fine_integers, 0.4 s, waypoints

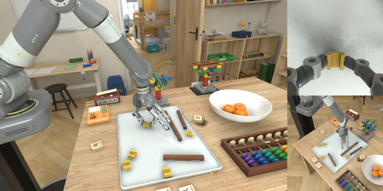R 573 -97 38, 3 -3 -100, 68 -73 4, 24, tips 0 -24 175, 30 111 168, 0 23 178, -30 113 167. Base. Camera 276 -743 552, 37 81 -45, 89 -44 -7
57315,-9665,3795,28885,11283,242,2366,0,-2389,17530,3034,11077,16788,0,2306,17765,-3034,11277,16652,0,0,0

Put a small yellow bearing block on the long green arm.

59691,-8022,11719,28350,12757,284,910,0,-620,16833,3034,10033,17384,0,-409,16656,-3034,9957,17473,4,-3,3
